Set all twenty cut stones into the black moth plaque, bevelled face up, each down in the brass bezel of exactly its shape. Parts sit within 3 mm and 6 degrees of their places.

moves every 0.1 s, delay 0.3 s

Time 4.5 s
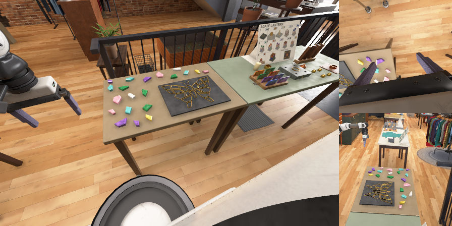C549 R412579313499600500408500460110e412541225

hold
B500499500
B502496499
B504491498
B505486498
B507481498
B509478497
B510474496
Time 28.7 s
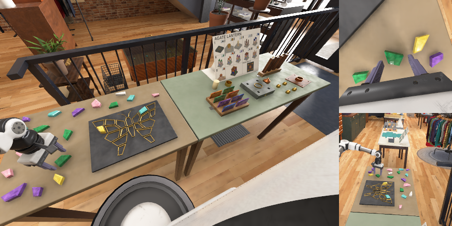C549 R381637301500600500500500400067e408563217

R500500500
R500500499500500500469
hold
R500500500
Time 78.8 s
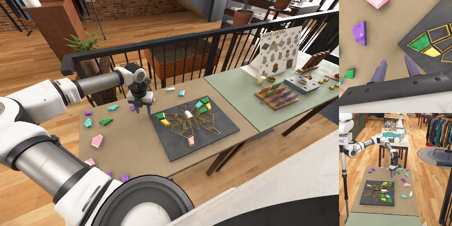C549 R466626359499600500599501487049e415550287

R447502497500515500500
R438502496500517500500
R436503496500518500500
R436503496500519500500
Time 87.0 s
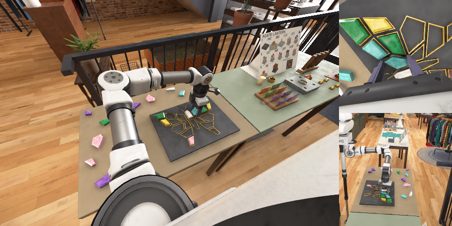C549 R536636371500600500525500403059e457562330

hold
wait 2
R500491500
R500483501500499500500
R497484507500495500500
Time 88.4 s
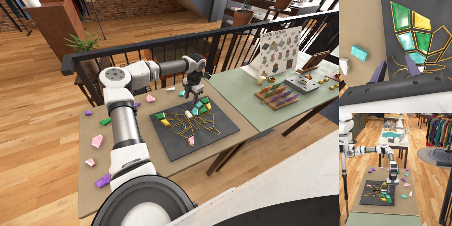C549 R527629391501600500570499428051e462561331

R490506522501484500500
R496505511501493500500
R499505504
R500504500
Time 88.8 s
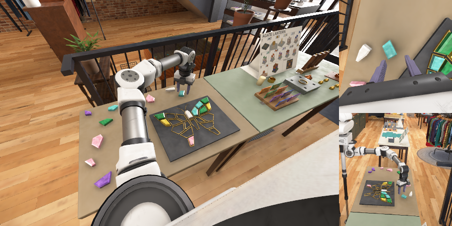C549 R519631408500600499594499466051e470565334

R500502500
hold
hold
R500507498
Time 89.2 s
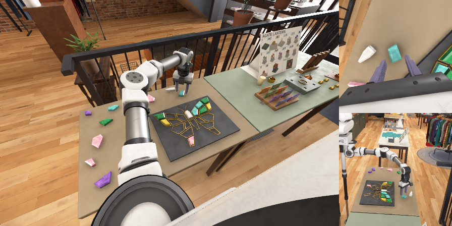C549 R519633410500600500595500470051e470566334

R500513497500501500500
R499515498
R499511499
R500506500
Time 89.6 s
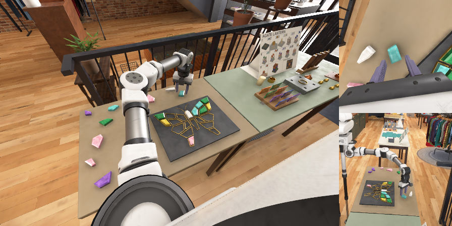C549 R519636409500600500595500469051e470567335

hold
hold
R500500500500500500469
hold
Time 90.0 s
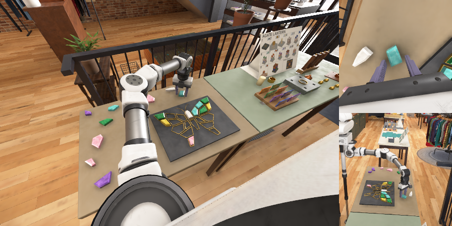C549 R519639409500600500595500469051e470568335

hold
hold
hold
hold
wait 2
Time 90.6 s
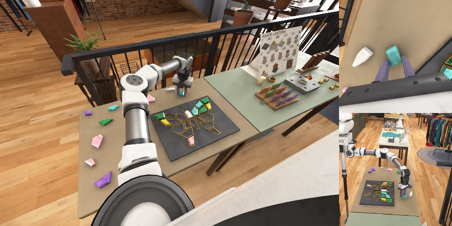C549 R519639409500600500595500469032e470568335

R500492500
R500483499500501500500
R497477494500505500500
R493478486500511500500
R487483473500521500500
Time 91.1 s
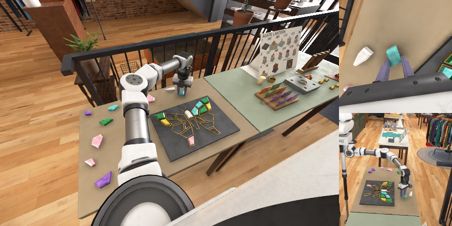C549 R519635409500600500595500468031e469567334

R482488461500531500500
R479495454499537500500
R478498452499539500500
R478500452499539500500
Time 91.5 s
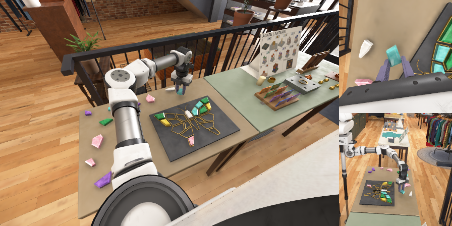C549 R514628399500600501581501442031e457560329

R478500452499539499500
R479501453499538499500
R480502456499536500500e468504473
R485503467499527500500
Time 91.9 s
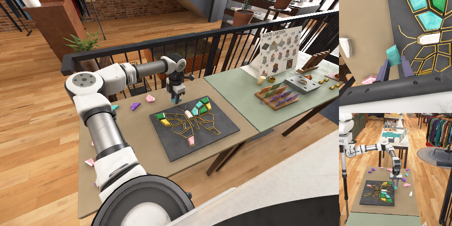C549 R504627378500600501537501407031e438558317

R491503480499517500500
R496505491499508500500
R499508497
R500507499
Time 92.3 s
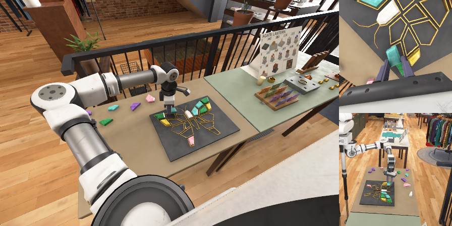C549 R498629364500600501497501400031e428559308

R500505500
hold
hold
hold
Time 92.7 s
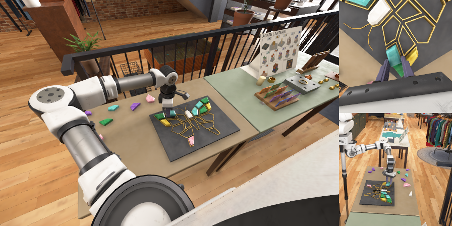C549 R498631363500600500495500400031e427560308

R500505500
R500509500500499500500
R501512500
R501510500
R500506500
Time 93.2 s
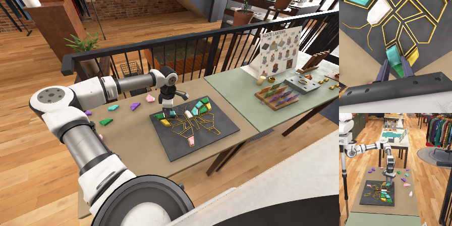C549 R498633363500600500496500400031e427561308

hold
hold
R500503500500500500510
R500503500500500500506
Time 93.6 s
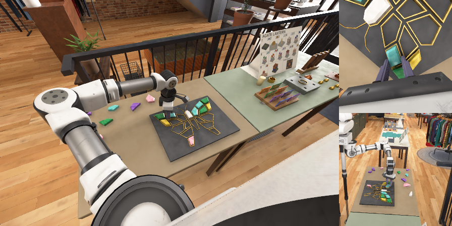C549 R498636363500600500496500400031e428562309

hold
hold
hold
hold
hold
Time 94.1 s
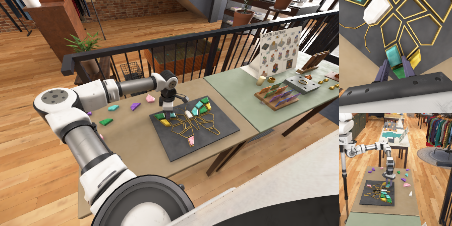C549 R498636363500600500496500400038e428562309

hold
R500491500
R498482500
R492484499
R483491498500500500525
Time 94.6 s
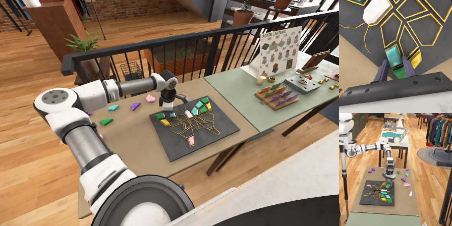C549 R498635363500600500496500400037e428562309

R466494497
R450493495499501500500
R442495493500502500500
R440498494500502500500
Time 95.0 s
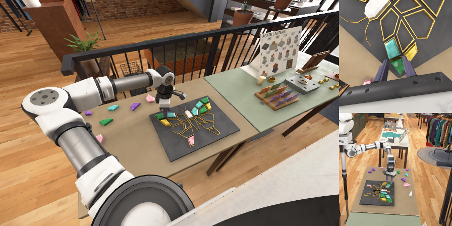C549 R490630363500600500496500400037e423559303

R440500494500502500500
R440501494500502500500
R439501493
R439500493500501500500
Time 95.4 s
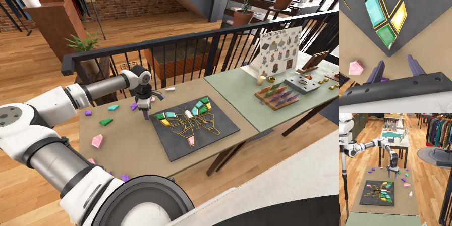C549 R465629360500600500493500400062e413559287

R439501494500502500500
R440502494500502501500
R441504494499502501500
R445506494
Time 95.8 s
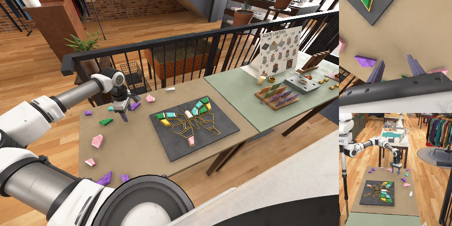C549 R439629357501600500491501400062e407561273

R459506495500501500500
R475505497
R489505499
R497506500
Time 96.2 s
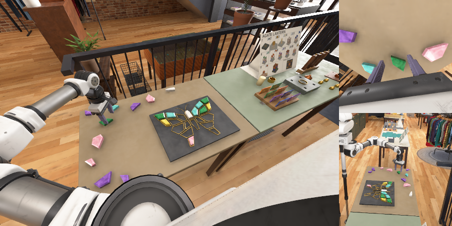C549 R416631354501600500489500401062e405563265

R500504500
hold
hold
R502507500
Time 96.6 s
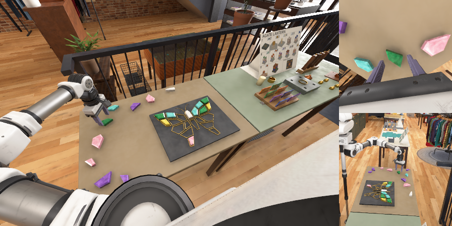C549 R413633354501600500488500401062e405564265

R504513499
R503514499
R501511500
R501506500
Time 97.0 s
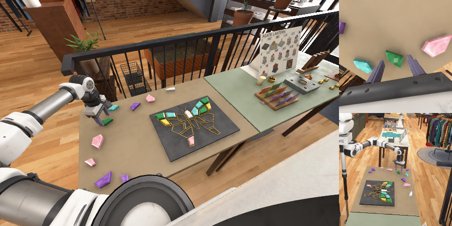C549 R414636354500600500488500401062e405565265

hold
R500500500
R500500500500500500469
hold
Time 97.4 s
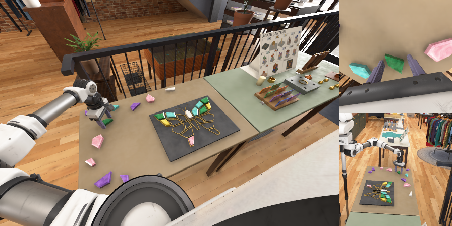C549 R415639354500600500488500401062e404567265

R500500500
hold
hold
hold
hold
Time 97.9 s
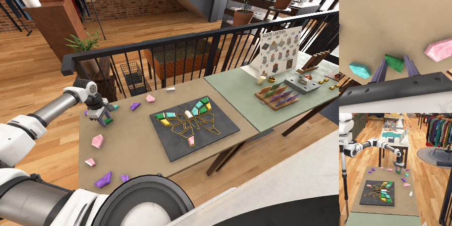C549 R415639354500600500488500401043e405567265

hold
R500492500
R501483500
R508478500500501500500
R520478499500503500500
R538482499500505500500
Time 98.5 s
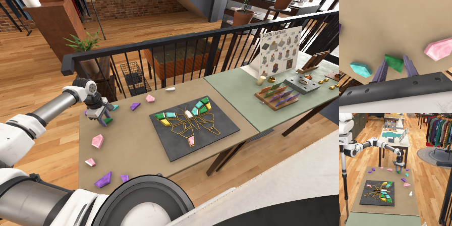C549 R415635354500600500488500401043e405565265

R554489499500508500500
R564495499500509500500
R566498499500509500500
R567500498500510499500
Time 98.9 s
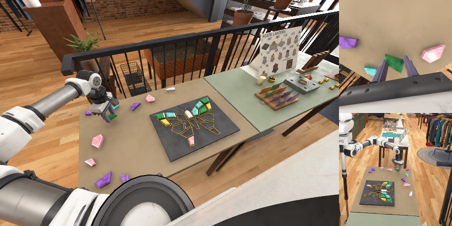C549 R430628353500600500481500402043e406560267

R567500498499510499500
R567500499499509500500
R567500499500509500500
R567500498500510499500e519503539
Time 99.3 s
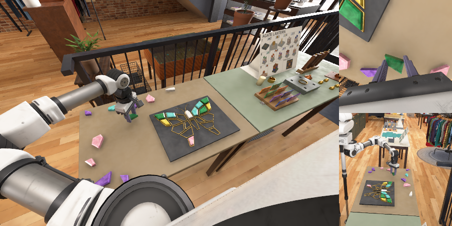C549 R458628353500600500467500405043e409558278

R566500498500510499500
R565501499500509500500
R561501499500508500500
R545502499500507499500
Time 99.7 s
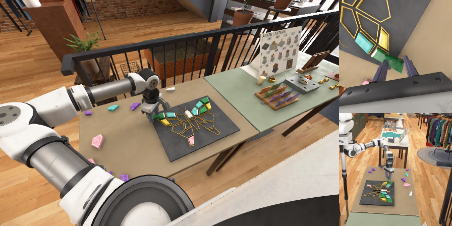C549 R487628352500600500454500411043e418558295

R528502499500504499500
R512505500
R504507500
R500507500
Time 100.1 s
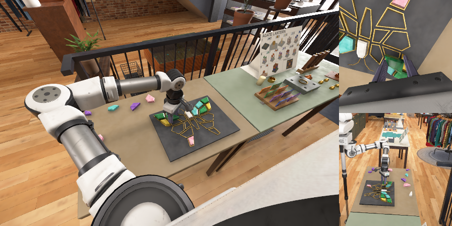C549 R507629352500600499446500416043e428559309

R500505500
hold
hold
hold
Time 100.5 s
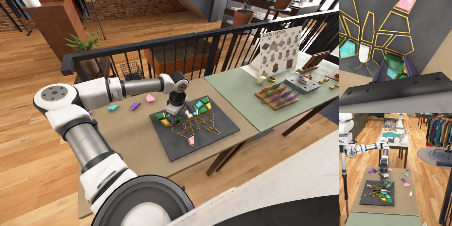C549 R508631352500600499446500416043e429560310

R500504500501501500500
R500509499
R500512499
R500511500
hold
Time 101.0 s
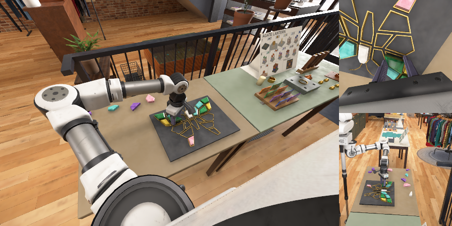C549 R508633352500600500445500416043e429561310

R500502500
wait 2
R500503500499500500510
R500503500499500500506
R500503500500500500500
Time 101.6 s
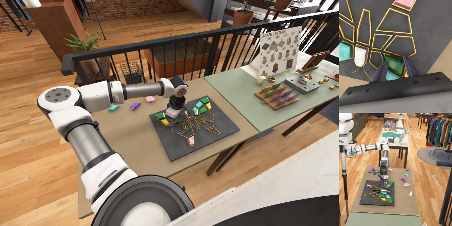C549 R508636352500600500445500416043e429562310

hold
hold
hold
hold
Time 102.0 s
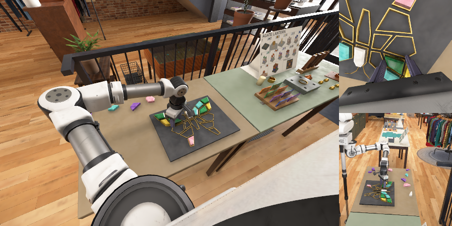C549 R508636352500600500445500416049e429562310

hold
R500491500
R499483500
R493484502500502500500
R483491505500504500529
R467493511500508500500
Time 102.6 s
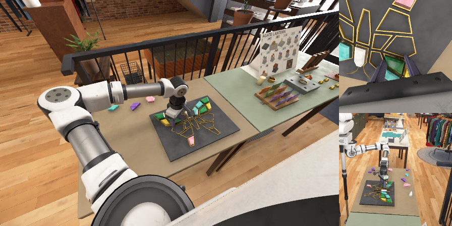C549 R508634352500600500445500416049e429560310

R453493516500512500500
R445495518500514500500
R443499519500514500500
R442501519500514500500
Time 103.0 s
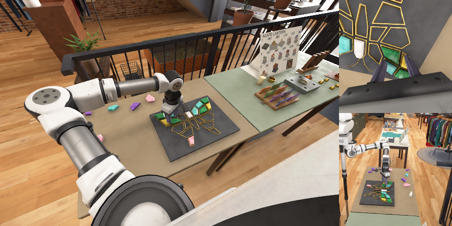C549 R498629355500600500438500422059e423560303

R442501519500515500500
R442500519500515501500
R442500519500514501500
R442500518500514501500
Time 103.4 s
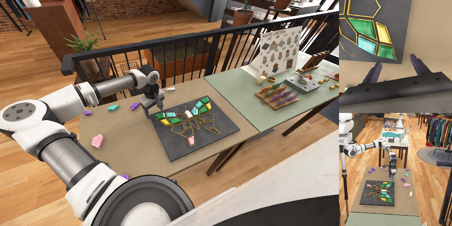C549 R473629363501600500423500436078e416562293

R442500518500515500500
R443501519501515500500
R443502519501515501500
R444504519500514501500
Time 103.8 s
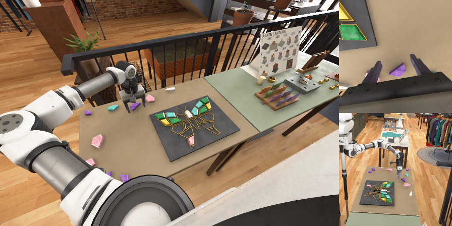C549 R448629371500600499411500454078e413564288

R448506518500513501500
R461506513501510501500
R476505508501507501500
R489505504
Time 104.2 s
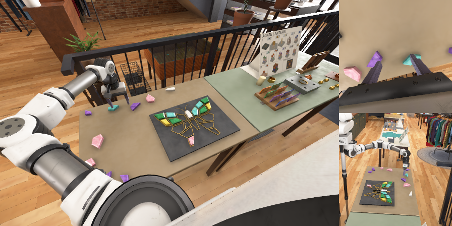C549 R424630379501600499403500474078e414567290

R497506502
hold
R501501500500500500500
hold
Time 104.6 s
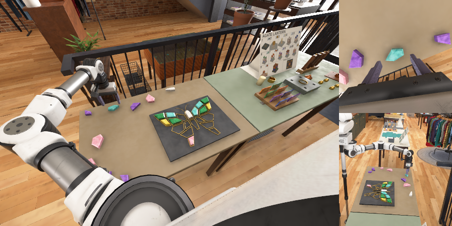C549 R415632382500600500402500482078e414569292

hold
R502507499
R504513498
R504515498
